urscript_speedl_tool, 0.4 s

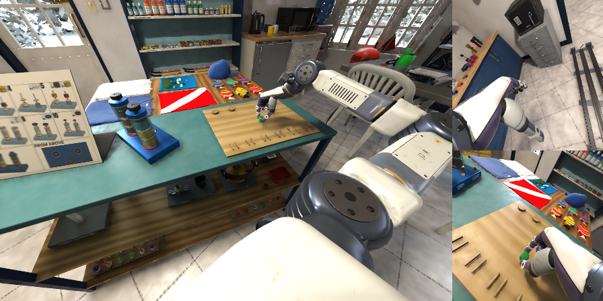R 151 339 553, -19 97 -15, -60 1 80, 6, tips 15 33 124, 15 62 125, 6 45 62, -10 43 56, -22 41 51. L -554 238 -562, 0 100 0, 62 0 79, 96, tips 15 12 123, 21 -106 124, 4 -106 125, -13 -107 122, -28 -104 102. Base. Head -45 44. Camera 405, 0 69 72, 100 0 0

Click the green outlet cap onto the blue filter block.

speedl(in_tool([0.179, 0.147, 0.035, 0.06, -0.01, -0.17]), a=5) # right
rq_move(255) # right
set_thumb([0.000, 0.000, 0.000]) # right
set_index([0.000, 0.000, 0.000]) # right
set_middle([0.000, 0.000, 0.000]) # right
set_ring([0.000, 0.000, 0.000]) # right
set_little([0.000, 0.000, 0.000]) # right
speedl(in_tool([0.000, 0.000, 0.000, 0.00, 0.00, 0.00]), a=5) # left
rq_move(0) # left
set_thumb([0.000, 0.000, 0.000]) # left
set_index([0.000, 0.000, 0.000]) # left
set_middle([0.000, 0.000, 0.000]) # left
set_ring([0.000, 0.000, 0.000]) # left
set_little([0.000, 0.000, 0.000]) # left
set_base([0.000, 0.000, 0.000])
set_head([0.00, 0.00])
